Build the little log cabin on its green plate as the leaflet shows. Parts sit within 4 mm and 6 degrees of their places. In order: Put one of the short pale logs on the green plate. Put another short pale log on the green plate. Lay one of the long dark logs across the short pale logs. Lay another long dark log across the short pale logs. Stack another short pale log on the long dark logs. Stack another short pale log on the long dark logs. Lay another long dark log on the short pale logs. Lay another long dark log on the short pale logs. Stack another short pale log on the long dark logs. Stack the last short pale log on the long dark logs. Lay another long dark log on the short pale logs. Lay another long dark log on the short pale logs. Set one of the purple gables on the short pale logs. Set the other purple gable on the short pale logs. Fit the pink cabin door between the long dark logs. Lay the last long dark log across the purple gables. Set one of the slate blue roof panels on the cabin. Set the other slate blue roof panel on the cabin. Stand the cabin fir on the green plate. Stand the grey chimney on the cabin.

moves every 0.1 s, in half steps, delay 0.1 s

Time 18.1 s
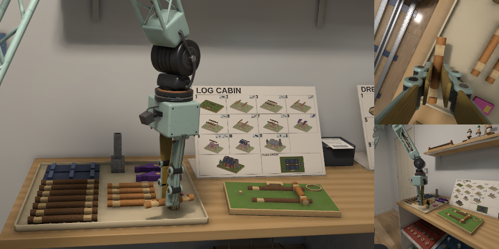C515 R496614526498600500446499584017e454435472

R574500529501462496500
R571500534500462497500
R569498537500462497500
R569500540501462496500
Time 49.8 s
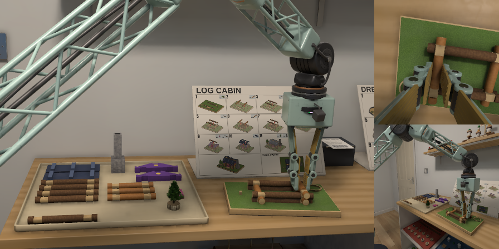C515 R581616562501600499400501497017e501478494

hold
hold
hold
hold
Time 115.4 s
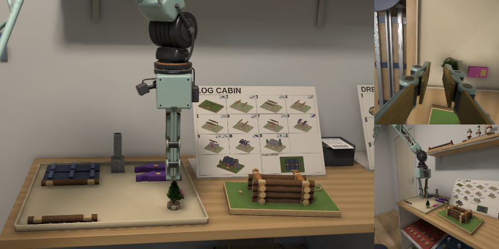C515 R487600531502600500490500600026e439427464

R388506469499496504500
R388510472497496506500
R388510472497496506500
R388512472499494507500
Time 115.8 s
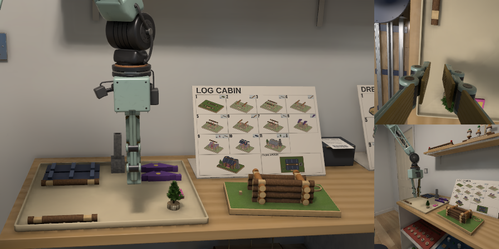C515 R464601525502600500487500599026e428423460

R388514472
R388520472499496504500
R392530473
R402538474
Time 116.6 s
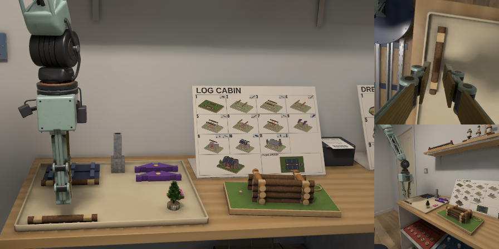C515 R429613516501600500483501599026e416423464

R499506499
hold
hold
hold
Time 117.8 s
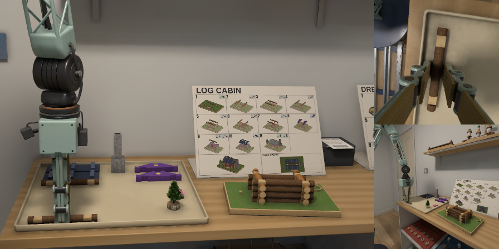C515 R429624516500600499483501599026e419429477

hold
hold
hold
R500500500
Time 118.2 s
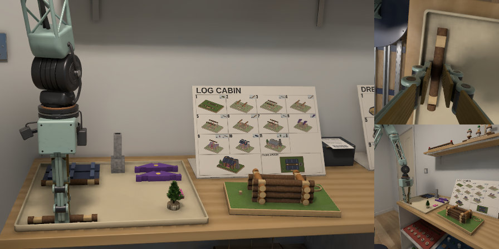C515 R429624516500600500483500599017e419429477

hold
hold
hold
R500482500
R503462503
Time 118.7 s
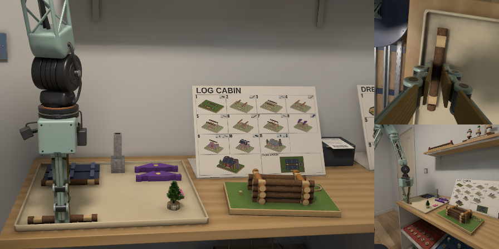C515 R429623516500600500483500599017e418428475

R520436507
R542428519
R568432526499502501500
R587448538
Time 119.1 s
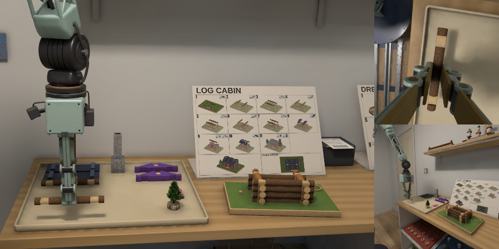C515 R436609519499600500484499599017e419423462

R600464541499504499500
R603472541500504497500
R606480544500504494500
R607482542500504494500
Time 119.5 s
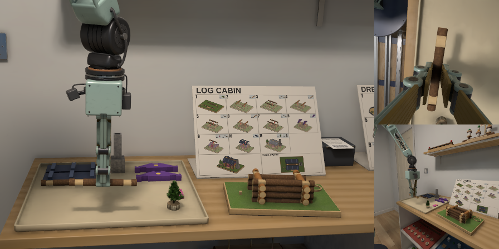C515 R457602528498600500486500599017e428424463

R607486545500504494500
R607488542501504496500
R606492544501504496500
R609492544503504494500
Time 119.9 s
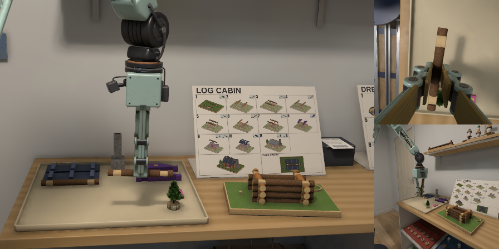C515 R479599536498600499489501599017e439428468

R607494545503504494500
R607496542501504496500
R607498545501504496500
R607500545501504496500
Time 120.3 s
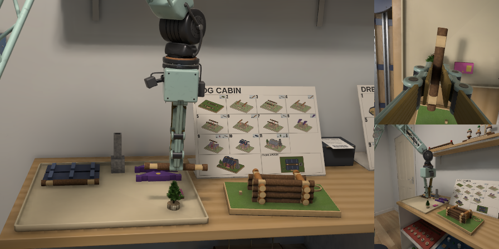C515 R501598546498600499491500600017e450435475

R609500544501504496500
R609500544501504496500
R609502544501504496500
R607504545503504494500
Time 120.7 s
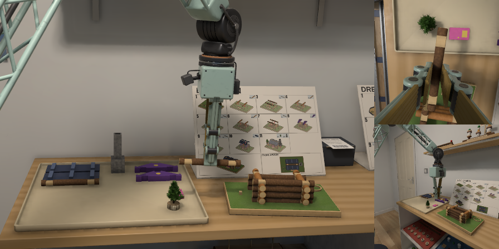C515 R522597555498600499494501600017e463443482

R607506545503504494500
R607506545504504496500
R609510544503504497500
R607514542503504497500
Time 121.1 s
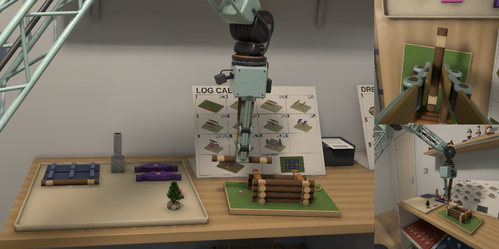C515 R544598564498600499497501600017e476455489

R606520544
R597524542503502494500
R570530530
R539532516
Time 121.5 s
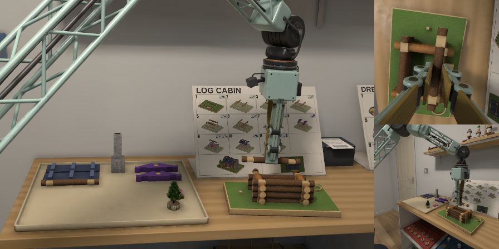C515 R563602571498600499499501600017e489468496

R517524508
R509514505
R504508501
hold
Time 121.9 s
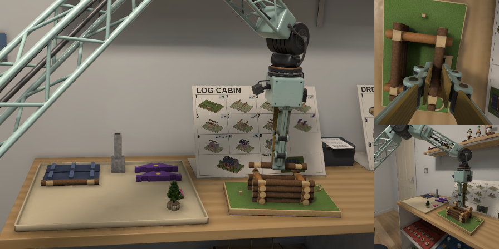C515 R566606572501600500499500600017e490470497

hold
hold
R499508501501502501500
R499518501
R500522500
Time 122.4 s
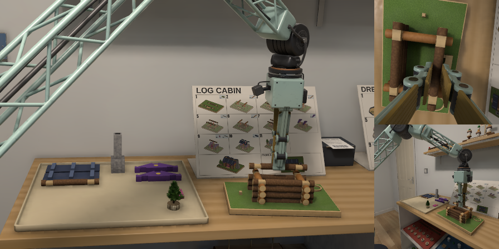C515 R566607572500600501499499600017e490471497

R500518500
hold
hold
hold
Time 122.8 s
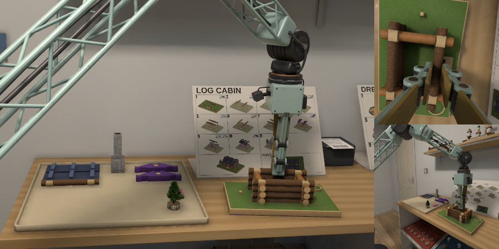C515 R566610572500600501500499600017e491472497

hold
R500500500500500500510
R500500500500500500509
hold
hold
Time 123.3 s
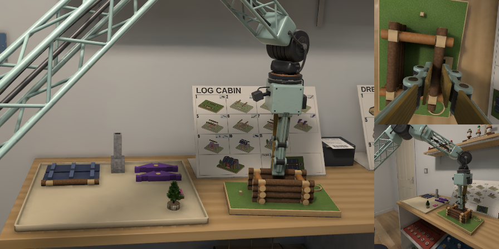C515 R566610572500600501500499600027e491472497

hold
hold
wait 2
R500484500
R494466500501500499540
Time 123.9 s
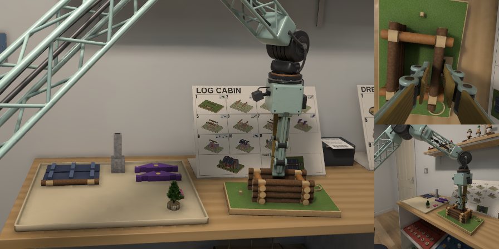C515 R566609573500600501500499600026e491471497

R466458502501506499540
R437466505500514497540
R421482507498524493540
R421494507498534490540
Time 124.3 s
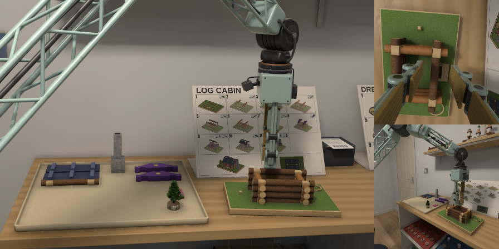C515 R555602573503600502509498600066e482462495

R425502505497538492540
R430502507497536492540
R431504505495536493540
R430506507495536493533
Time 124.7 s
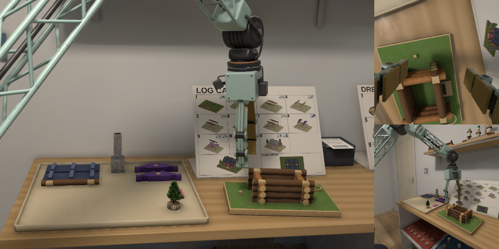C515 R540603574511599498535498594124e470456496

R431508505493536493500
R430508507493536493500
R431510505493538493500
R431508505493538493500
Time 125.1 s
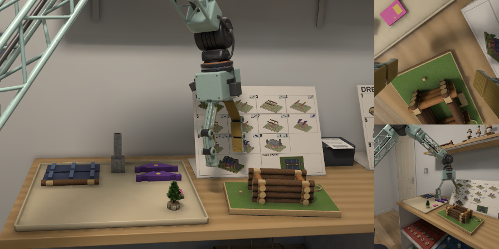C515 R525604575515598491559498581142e460454501

R431510508491536495500
R431510508491536495500
R431512508491536495500
R430512507491536498500
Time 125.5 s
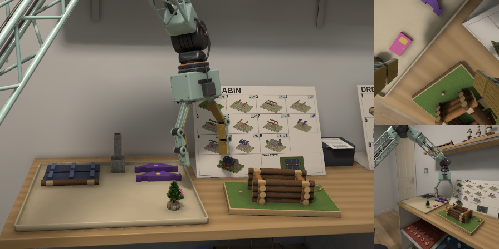C515 R511606577517597482578498562142e453456507

R431516508491536498500
R433516509491538498500
R433518512490538499500
R433520512490536499500
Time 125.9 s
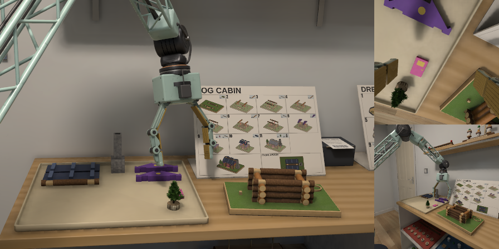C515 R497609579513595472592499539142e448460514

R430530518490534499500
R429534525490532499500
R449538527493522502500
R473532524
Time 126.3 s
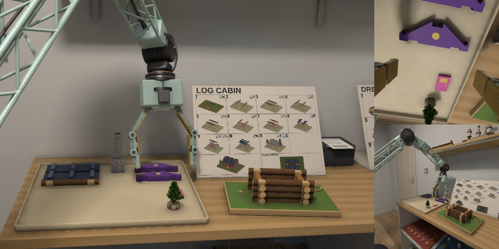C515 R483616584508593463598499518142e444468524

R491520516500502503500
R496512510
R500506503
hold
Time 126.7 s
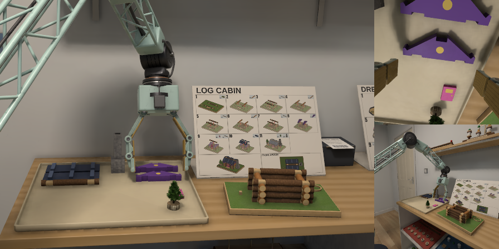C515 R482619586507593463599500517142e444472527

hold
hold
R498514514
R496526526
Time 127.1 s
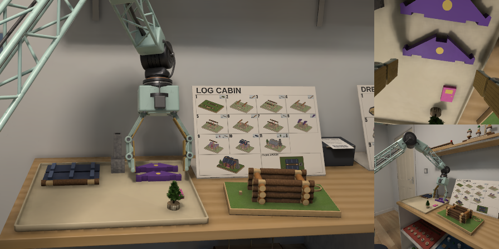C515 R482620587506593464599500517142e444472527

R495536530
R496528526
R498520517
R499506507
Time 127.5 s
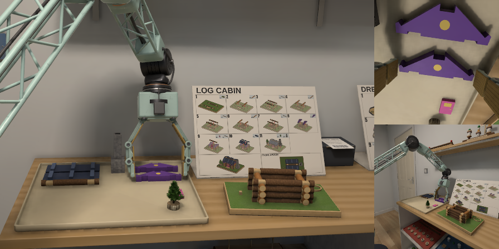C515 R481626592506593463599500517142e445479533

hold
R500500500501500501486
hold
R500500500500502500500
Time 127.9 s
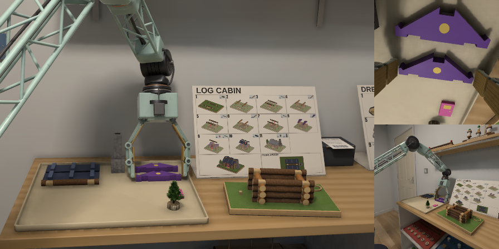C515 R481626592506593463599500517135e445478532

hold
hold
R500500500500500500492
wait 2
R501482493
R505462486503500500500
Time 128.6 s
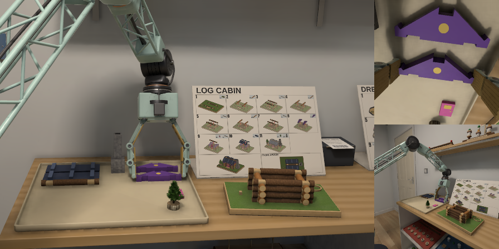C515 R481625592506593463599500516135e445478532

R517440478511508502500
R531434474523516504500
R541442475529522507500
R543456479530524508500
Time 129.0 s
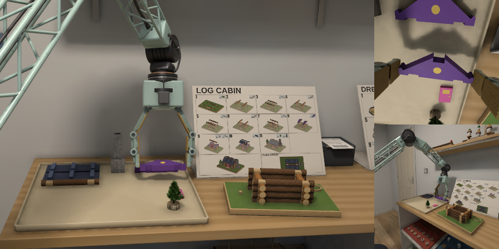C515 R486613587502597476600500507135e448464518

R543472485532524507500
R543476485530526505500
R543478485530526503500
R545482486531528501500
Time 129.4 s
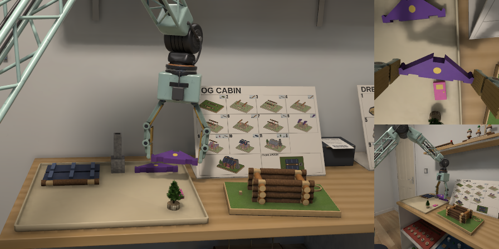C515 R495608584495600497599505489135e454453503

R546482488530528500500
R547484486528530498500
R549486487527530497500
R550488486527530494500
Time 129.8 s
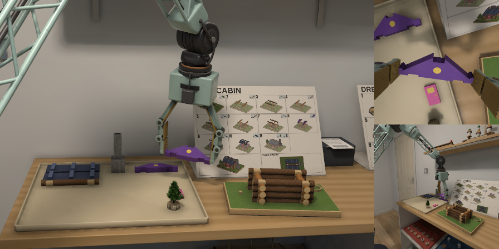C515 R505604581497598519595509469135e457446490

R553488486525530493500
R553488486524532492500
R554488484522532490500
R555490487522532487500
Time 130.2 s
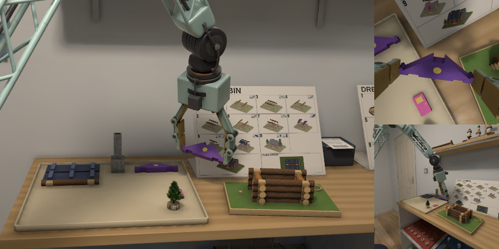C515 R516602578507593535586512450135e458441481

R556492486521532486500
R557494484518534483500
R560494484516534482500
R560494484515534481500
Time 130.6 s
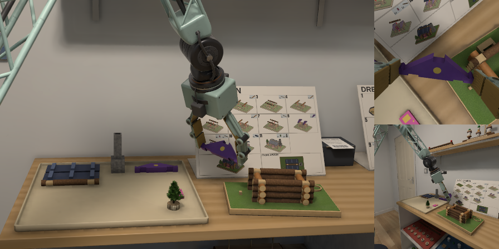C515 R529600575526586544573512433135e458439477

R561498483513534479500
R561500483512534478500
R561502483510534477500
R563500484507534477500
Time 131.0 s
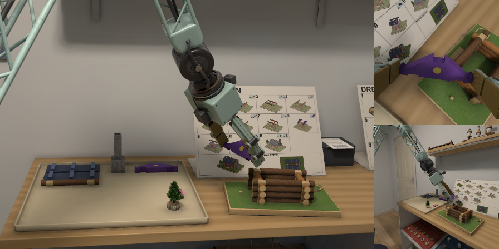C515 R542599572547577542557510418135e458440479

R562502485506534476500
R562502485504534474500
R560502487503534473500
R560502487501536474500
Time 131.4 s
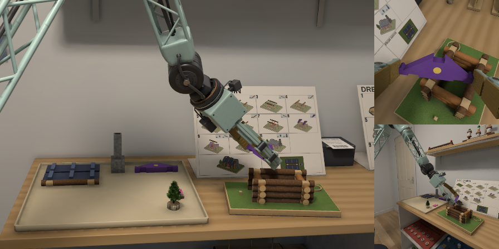C515 R555599568567567532537506407135e459445487

R559504488500536473500
R562506488500536473500
R567512488499534475500
R574518486497532476500
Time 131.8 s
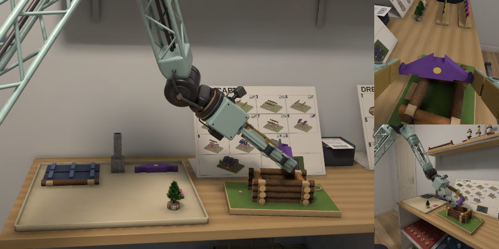C515 R568600564582555513514502401135e463455499

R558524490498522482500
R532528497499512489500
R513522501500504494500
R507516504
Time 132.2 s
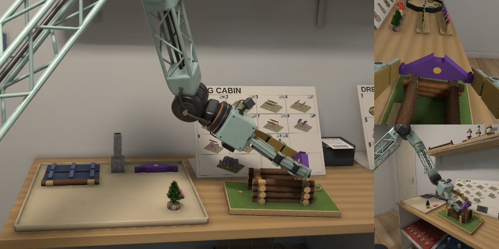C515 R577605562588548502503500400135e468464507

R504508504
R503504503
hold
hold
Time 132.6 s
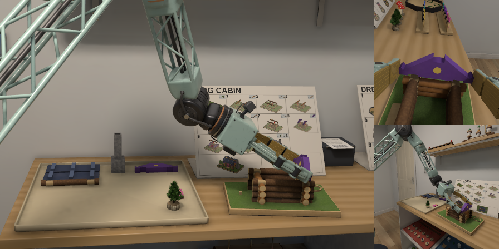C515 R578606562588548502503500400135e469465508

hold
R500508500
R500516500
R501518501
R500516500
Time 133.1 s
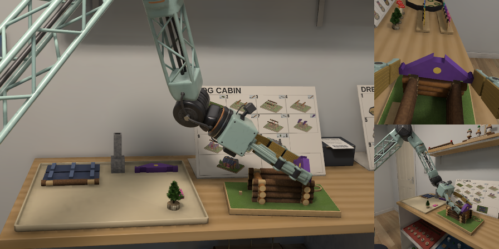C515 R578608562588548503503500400135e470467509

R500510500499502499500
R503506500500502494500
R501506501499500486500
R499506501500500479500
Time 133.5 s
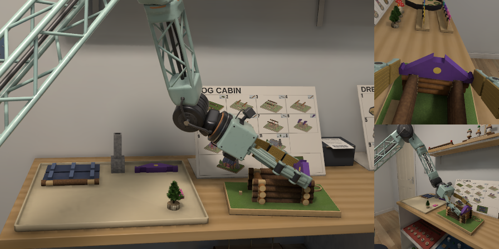C515 R578610562589546502502500400135e470469512

R496504502500500482500
hold
R499500501500500497500
hold
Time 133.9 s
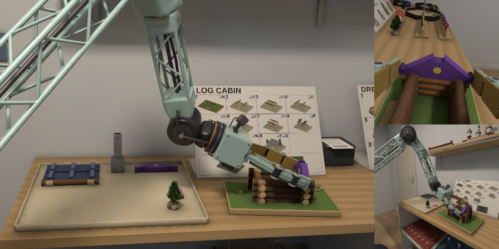C515 R578611562593537502502500400135e471474516

hold
R500500500500500500510
R500500500500500500507
hold
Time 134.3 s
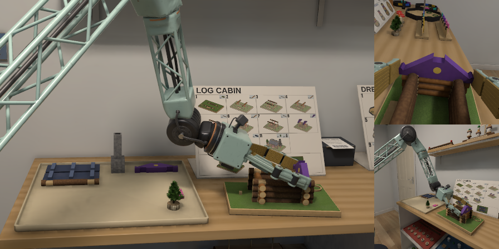C515 R578611562593537502502500400138e471474516

hold
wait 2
R487488499
R472474499499498501500
R442462502499494504500
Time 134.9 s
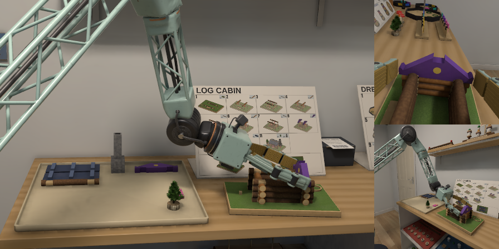C515 R576609562593537502503500400142e468471515

R422462503498488509500
R415472502497480516500
R421486499496474523500
R429496495496470529500
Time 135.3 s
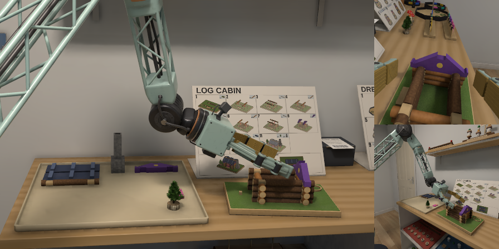C515 R560603563589544512514499401142e458458506

R432498498496470531500
R435500498495470530500
R433502499493470532500
R432504501493470532500
